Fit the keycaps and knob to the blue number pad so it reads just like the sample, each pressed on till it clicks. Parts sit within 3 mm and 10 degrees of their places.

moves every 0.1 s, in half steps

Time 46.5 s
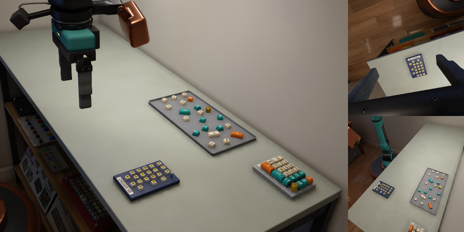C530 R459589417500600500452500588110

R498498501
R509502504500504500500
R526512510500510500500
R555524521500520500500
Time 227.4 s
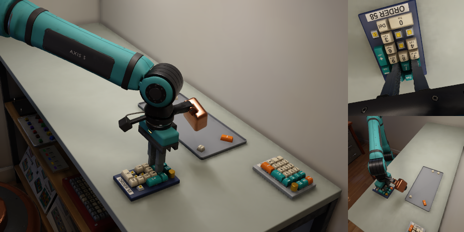C530 R500657450500600500443500582022

R498482501
R498478501
R498480501
hold
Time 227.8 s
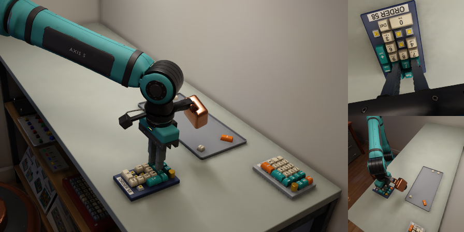C530 R500655450500600500443500582022

hold
hold
R498496500500500500478
hold
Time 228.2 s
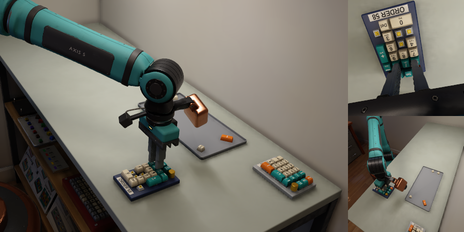C530 R500654450500600500443500582020

hold
hold
R498504501
R498516501
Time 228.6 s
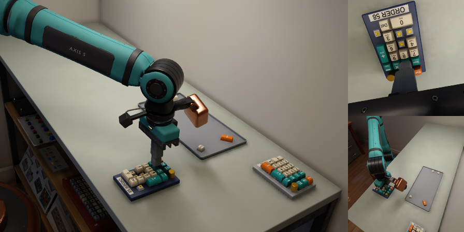C530 R500654450500600500443500582000

R498528501
R498534501
R498528501
R498524500
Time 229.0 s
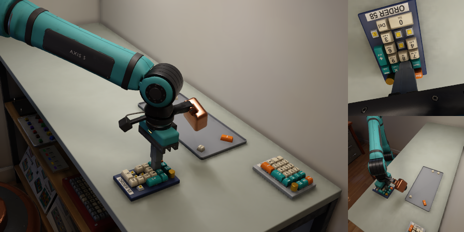C530 R500657450500600500443500582000

hold
hold
hold
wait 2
R498496501
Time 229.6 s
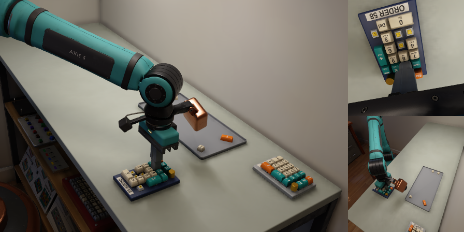C530 R500657450500600500443500582000

R501470504
R516456520500494500500
R536446541500488498500
R566456571500478498500
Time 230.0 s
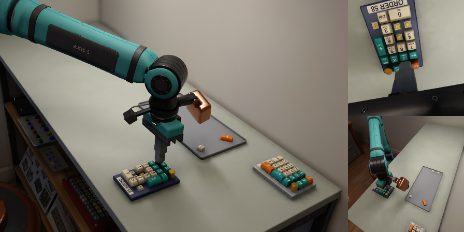C530 R503652454500600500441500580000

R593466596500472500526
R611480614500466500500
R618492620500464500500
R604506608500468500500
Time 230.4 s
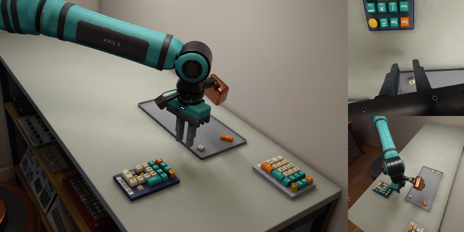C530 R520649471500600500427500569026

R586520590500472498500
R563536566500480498500
R541546544500486498500
R523538526
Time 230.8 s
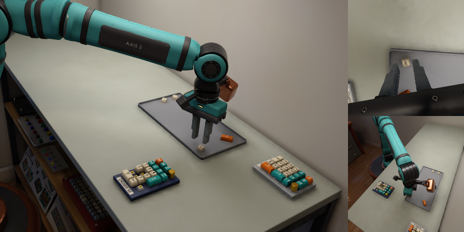C530 R531655481500600500420500560026

R509524512
hold
hold
hold
R498508500
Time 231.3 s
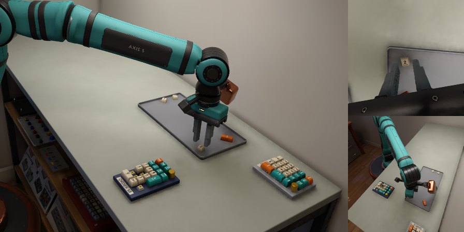C530 R532657482500600500420500559026

R499518498
R499526498
R498526500
R498520500
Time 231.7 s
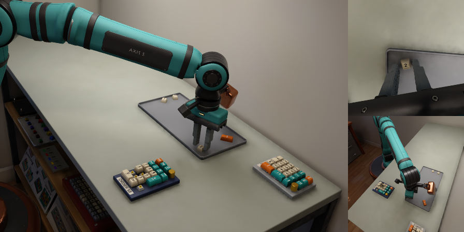C530 R532660482500600500420500559026

R498512501
hold
R498500501500502500474
hold
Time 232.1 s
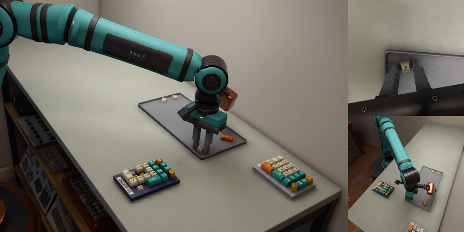C530 R532662482500600500420500560017

hold
hold
R498494500
R498482500
R498466500500502500500
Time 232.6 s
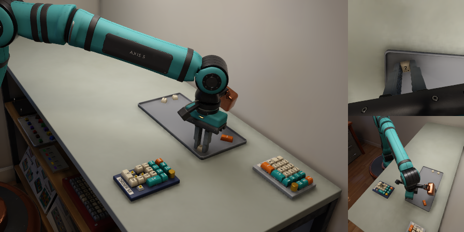C530 R532662482500600500420500560017

R491448496500514500500
R484438490500530500500
R474438480500552500500
R466444471500572500500
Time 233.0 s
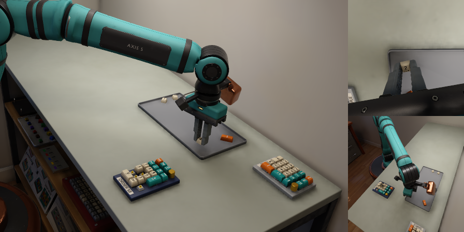C530 R530654481500600500428500570017

R455458463500592500500
R450472458500606500500
R447482455498614500500
R445490454498618500500
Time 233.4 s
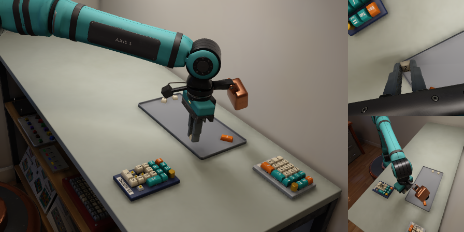C530 R525649475500600501466499594017

R443494454498620500500
R443496454500622500500
R445496454500622500500
R445498452500622500500
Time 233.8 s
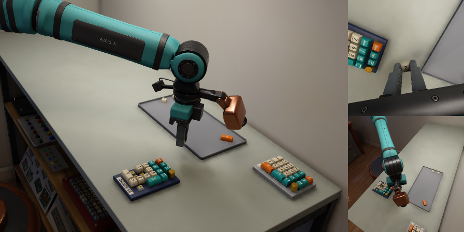C530 R515648467500600501539499592017

R445498454498620500500
R443498454498620500500
R443496454498620501500
R445496454500620502500
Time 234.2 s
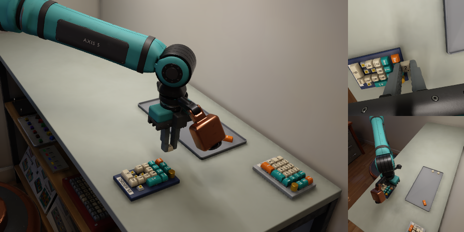C530 R507648459501600500587499549017

R445496452500620502500
R445498454500620500500
R445496454498620500500
R445500454500618500500
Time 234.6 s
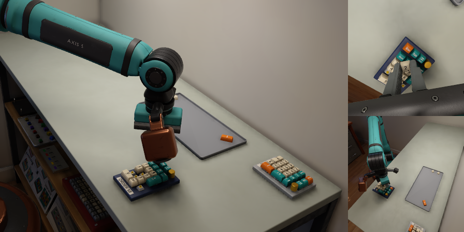C530 R499648452500600500599500485017

R448500457500612502500
R452504460500602500500
R460508468500586502500
R467510474500568500500
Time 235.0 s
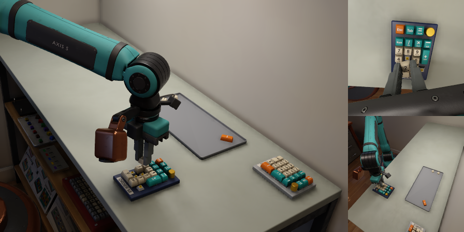C530 R491649445500600500575500434017

R475510482500548500500
R482512488500534500500
R489508493
R495504497
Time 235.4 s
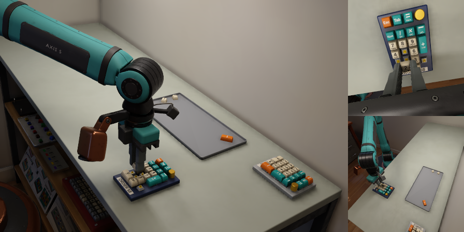C530 R488651443500600500558500419017

hold
hold
hold
R498508501
R498518500
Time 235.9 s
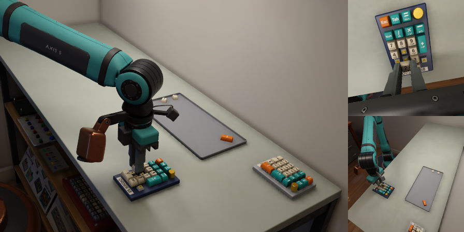C530 R488652442500600500557500418017

R498524500
R498524500
R498518501
R498512501
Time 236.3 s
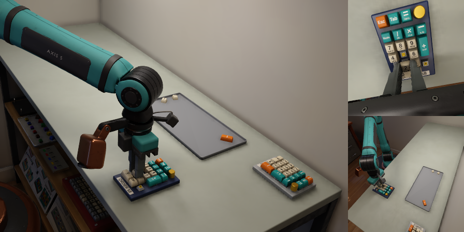C530 R488656442500600500557500418017

hold
hold
hold
hold
R498500501500500500510
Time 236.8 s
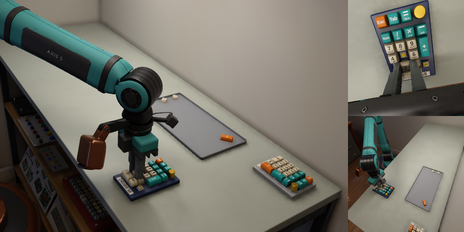C530 R488657442500600500557500418017

R498500501500500500505
hold
hold
R498494501
R498484501
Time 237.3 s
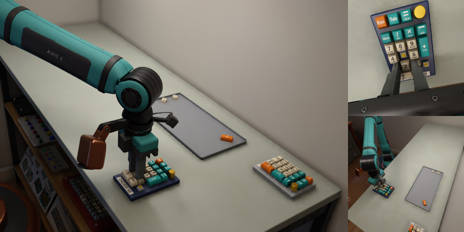C530 R488657442500600500557500418022

R498478501
hold
hold
hold
